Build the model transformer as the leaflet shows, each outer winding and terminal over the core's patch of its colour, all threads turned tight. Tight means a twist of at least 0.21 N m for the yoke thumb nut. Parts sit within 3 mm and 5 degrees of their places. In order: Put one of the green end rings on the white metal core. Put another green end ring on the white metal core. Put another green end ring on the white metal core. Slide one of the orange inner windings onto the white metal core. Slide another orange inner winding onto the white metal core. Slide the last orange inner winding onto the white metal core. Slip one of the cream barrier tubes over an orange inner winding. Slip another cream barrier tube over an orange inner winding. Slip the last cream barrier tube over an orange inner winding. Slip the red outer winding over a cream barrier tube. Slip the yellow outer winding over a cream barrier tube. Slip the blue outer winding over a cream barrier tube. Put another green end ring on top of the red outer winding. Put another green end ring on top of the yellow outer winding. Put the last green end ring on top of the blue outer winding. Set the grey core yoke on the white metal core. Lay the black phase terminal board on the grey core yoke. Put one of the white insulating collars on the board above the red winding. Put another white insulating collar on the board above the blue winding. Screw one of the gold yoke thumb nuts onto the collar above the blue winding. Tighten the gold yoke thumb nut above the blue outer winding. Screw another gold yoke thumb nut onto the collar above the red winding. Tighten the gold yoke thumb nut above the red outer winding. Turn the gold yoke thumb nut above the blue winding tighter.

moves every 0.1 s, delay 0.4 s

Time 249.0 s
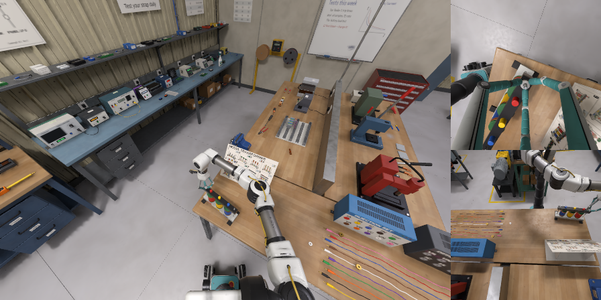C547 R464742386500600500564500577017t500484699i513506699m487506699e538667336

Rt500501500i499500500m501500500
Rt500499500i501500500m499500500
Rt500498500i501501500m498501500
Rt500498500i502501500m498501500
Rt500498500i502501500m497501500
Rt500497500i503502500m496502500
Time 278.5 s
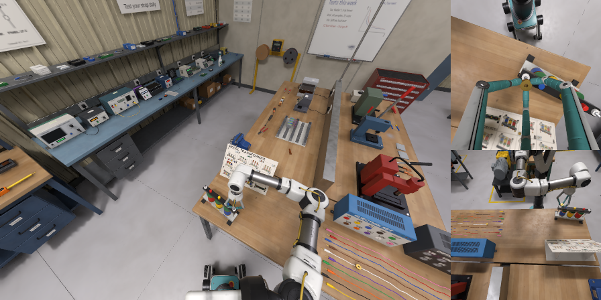C547 R512734347500600500424500565021t500483699i515508699m485509699e598665323

R499503499
hold
R499502499
R499503499
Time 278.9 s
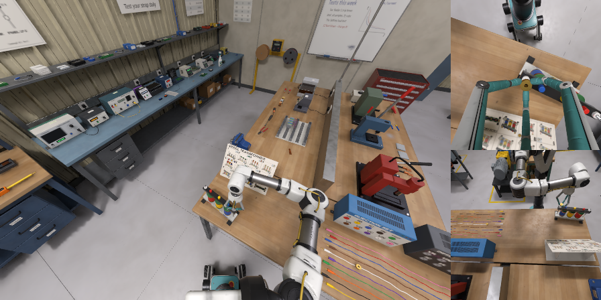C547 R512735346500600500424500565021t500483699i515508699m485509699e598665323

R499504499
R499505499
R498505499
R498505499
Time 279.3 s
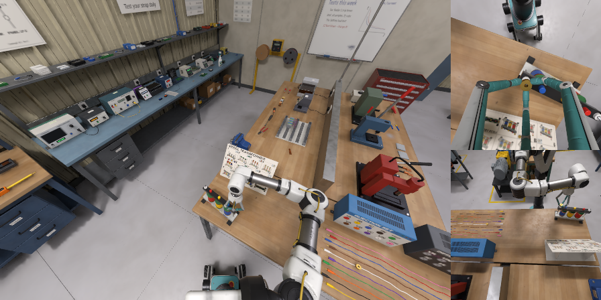C547 R512736346500600500424500565021t500483699i515508699m485509699e598666323

R498504499
R499502499
R499499499
hold
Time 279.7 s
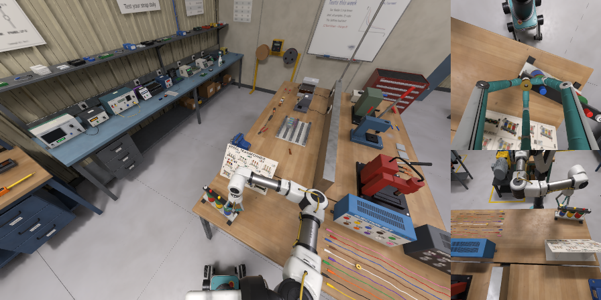C547 R512738346500600500424500565021t500483699i515508699m485509699e598667323

hold
hold
hold
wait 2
Rt501508498i486493495m513493496
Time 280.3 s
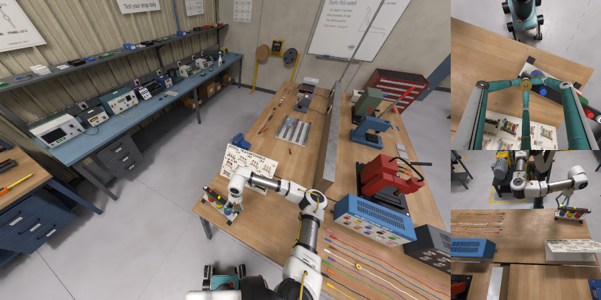C547 R512739346500600500424500565021t500483699i515508699m485509699e598667323

R498499499500505500500
R498499499500521500500
R498499499500540500500
R498499498500557500500
R498500498500568500500
R498500499500573500500
R499499499500576500500
R499499499500576500500
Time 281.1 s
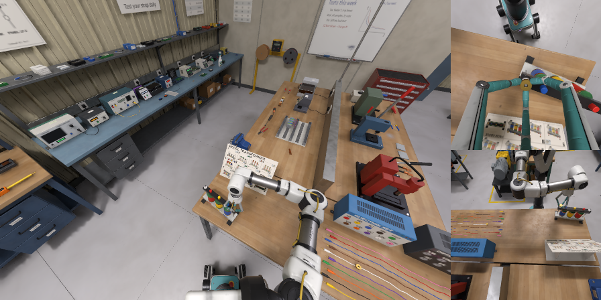C547 R512738346500600500437500577021t500482699i515508699m485508699e597668323

R499499499500577500500
R499499499500577500500
R499499499500577500500e502503498
R499499499500577500500
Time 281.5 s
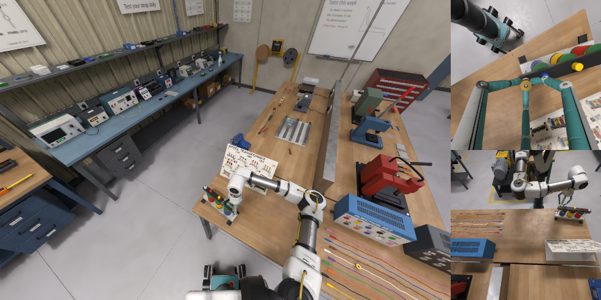C547 R512739346500600500506500600021t500483699i515508699m485509699e597669323

R499499499501577500500
R499499499501577500500
R499499499500577500500t501509497i484494494m512493495
R499499499500577500500
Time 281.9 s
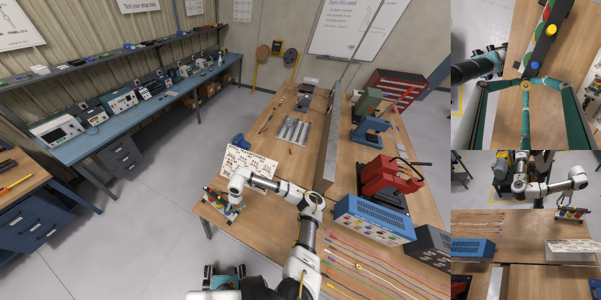C547 R512739346500600500578500563021t500483699i515508699m485509699e597671323

R499499499500577500500t501509497i485494495
R499499499500576499500
R499499498500576500500
R499499498500577500500e501505498
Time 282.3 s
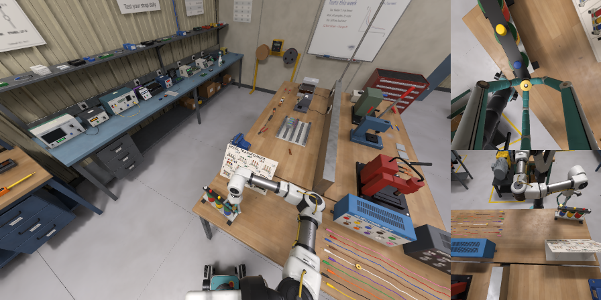C547 R512739346500600500597500475021t500483699i515508699m485508699e597673322

R499499498500577500500
R499499498500577500500
R499499498500577500500t501509498i485492495m513494496
R499499499500577500500
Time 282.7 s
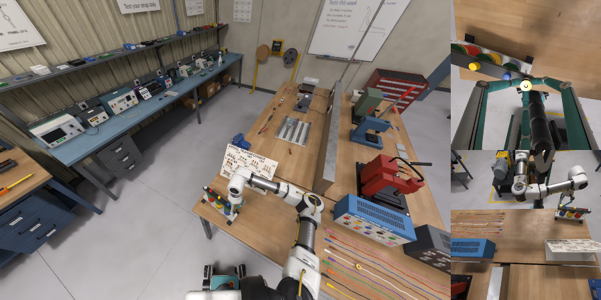C547 R512739346500600500547500412021t500483699i515508699m485508699e597676322

R499499499500577500500
R499499499500576499500
R498499498500575500500
R498499498500571500500
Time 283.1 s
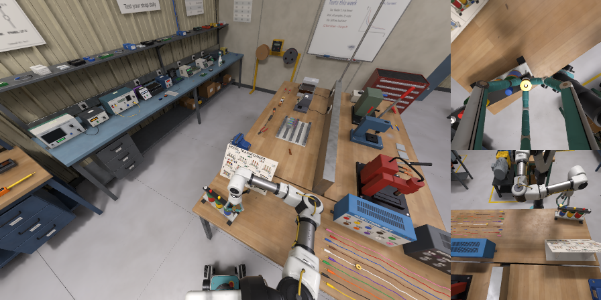C547 R512739346500600500477500403021t500482699i515508699m485508699e597677322

R499499498500561500500t501506498i490496497m508496497e501505498
R499500499500542500500t500502499i498499499m502499499
R499500499500517500500t500499500i501500500m499500500
R498500499500487500500t500499500i501501500m499501500
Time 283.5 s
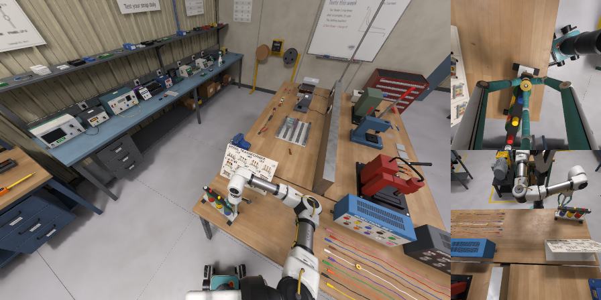C547 R512739346500600500409500460021t500483699i515508699m485508699e596681321

R499500499500462500500t500498500i501501500m498501500
R499499499500443500500t500498500i502501500
R499499499500432500500t500497500i503501500m498502500
R499498499500426500500t500498500i502501500m499501500
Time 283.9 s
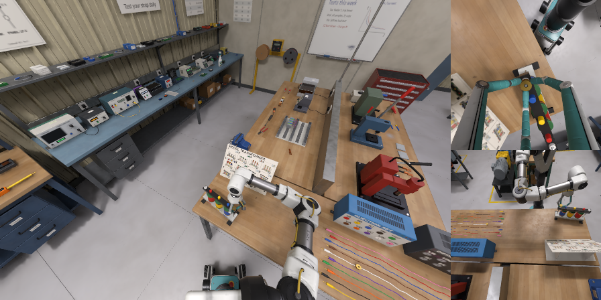C547 R512739346500600500400500500024t500481699i517508699m484509699e596681321

R499499499500424500500i502501500m499501500
R498499498500423500500t500499500i501501500
R499499498500423500500m499501500
R499499499500422500500i500501500
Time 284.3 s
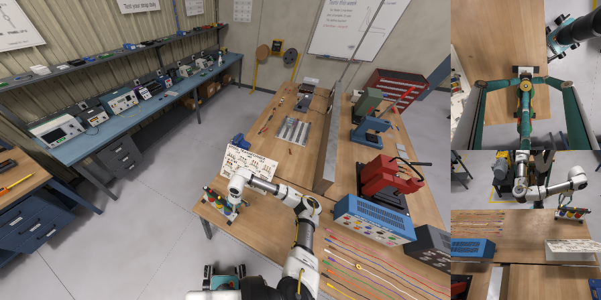C547 R512739346500600500412500453029t500479699i518510699m482510699e596680321

R499499499501422500500
R499499499500422500500
R499499499500423500500
R499499499500423500500
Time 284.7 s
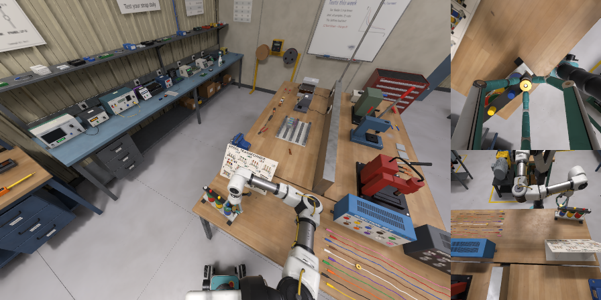C547 R512739346500600500474500403032t500477699i520511699m481511699e596677322

R499499499500423500500e503490500
R499499499500422500500
R499499499500422500500
R499498499500422500500
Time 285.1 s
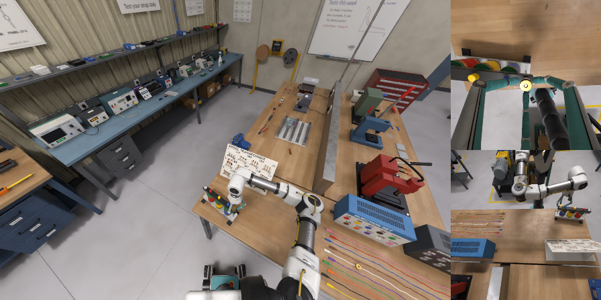C547 R512739346500600500563500422033t500477699i520511699m480512699e597675322

R499499499500422500500
R499499498500423500500
R499499498500423500500
R498498499500423500500
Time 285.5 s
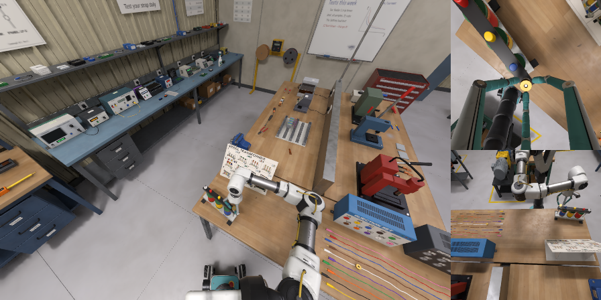C547 R512739346500600500599500485033t500477699i520512699m480512699e597672323

R499499499500422500500
R499499499500422500500
R499499499500422500500
R499499499500422500500
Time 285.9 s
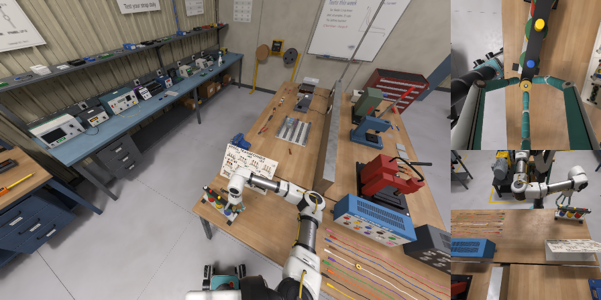C547 R512739346500600500578500563033t500477699i520512699m480512699e597671323

R499499499500424500500
R499499499500428500500
R499499499500439500500e503493499
R499499499500458500500
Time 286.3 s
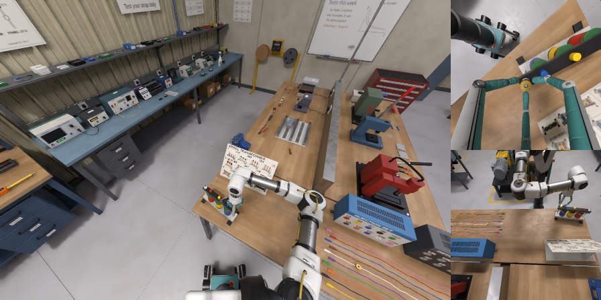C547 R512739346500600500495500600033t500477699i520512699m480512699e597669323

hold
hold
hold
hold
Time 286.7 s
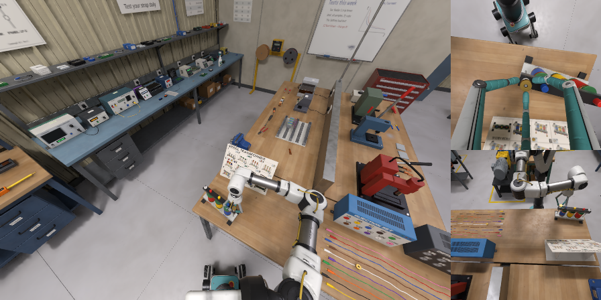C547 R512739346500600500433500574033t500477699i520512699m480512699e597668323

hold
Rt500503500i497498500m502498500
Rt500509500i492495500m507495500
Rt500511500i490494500m510494500
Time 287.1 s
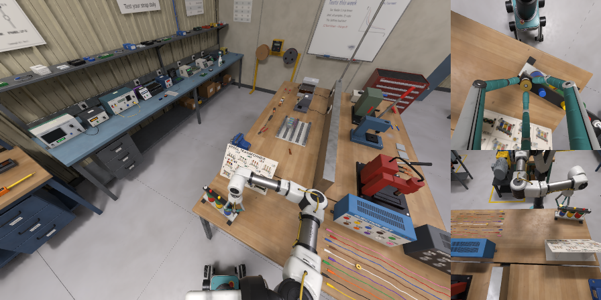C547 R512739346500600500420500560033t500477699i520512699m480512699e598667323

Rt500500499i499499500m501500500
Rt500503498i494497497m505497497
Rt500507497i489494495m511494495
R498499499500505499500t500510497i487492494m513493495
R499498498500522500500t500509497i488493495
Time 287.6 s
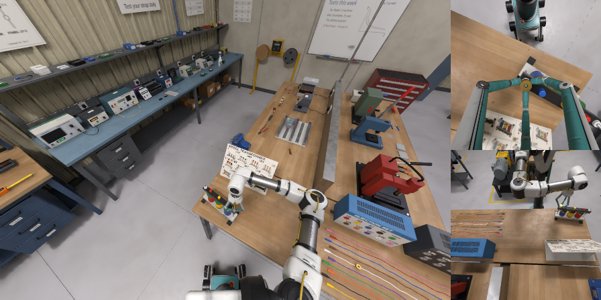C547 R512739346500600500420500560023t500483700i516509700m484509700e598667323

R499498499500541500500
R499498498500558500500
R498498498500568500500
R498498499500574500500
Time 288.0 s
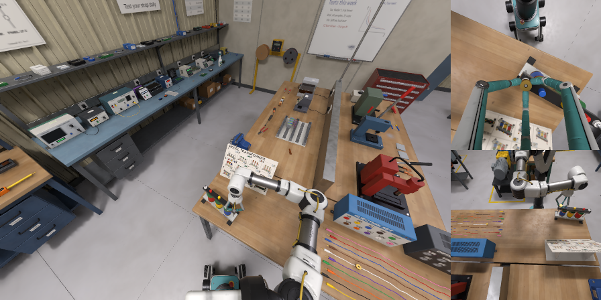C547 R512739346500600500421500561022t500483699i515509699m484508699e597667323

R498498499500576500500
R498498499500577500500
R498498499500578500500
R498498499500578500500
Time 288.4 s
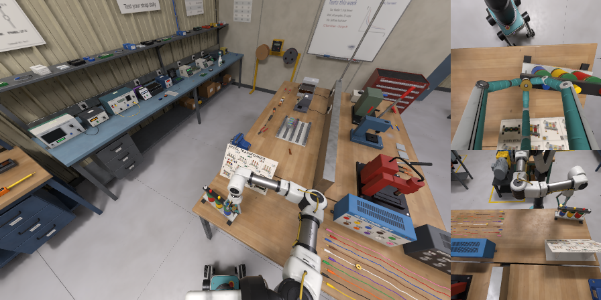C547 R512739346500600500470500596022t500483698i515508699m485509699e597669323

R499498499500578499500
R499498499500578499500i486494495m511493496
R499498499501578499500e503504498
R499498499501578500500
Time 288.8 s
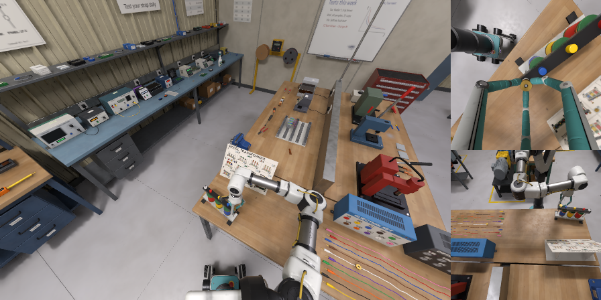C547 R512739346500600500541500591022t500483698i515508699m485509699e597670323

R499498499501578500500
R499498499500578500500
R499498499500578500500
R499498499500577500500e502504498
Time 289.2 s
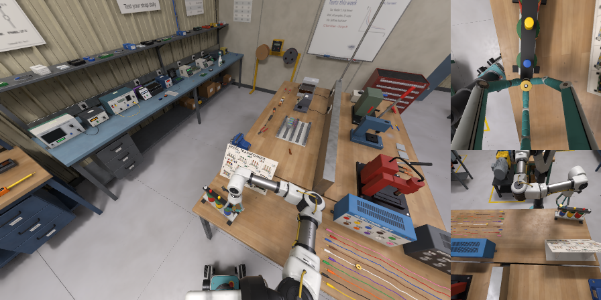C547 R512739346500600500595500530022t500483698i515509699m484509699e597672322

R499498498500577500500
R499498498500577500500
R499498498500578500500
R499498498500578500500
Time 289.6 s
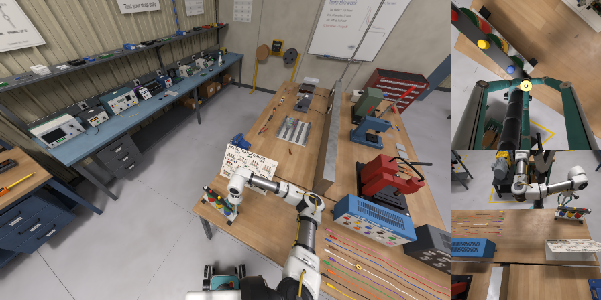C547 R512739346500600500580500440022t500483698i515509699m484509699e597674322

R499498498500578500500
R499498498500578500500
R499498498500578500500
R499498498500578500500
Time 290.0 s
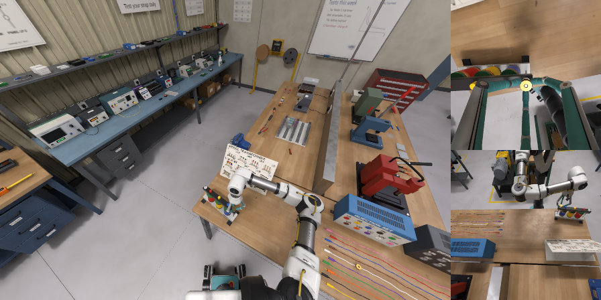C547 R512739346500600500520500402022t500483698i515509699m485509699e597676322

R499498498500576500500e500507498
R498498499500572500500
R498498499500562500500t500505498i492496497m508496497
R498498499500542500500t500501500i498499500m502499500
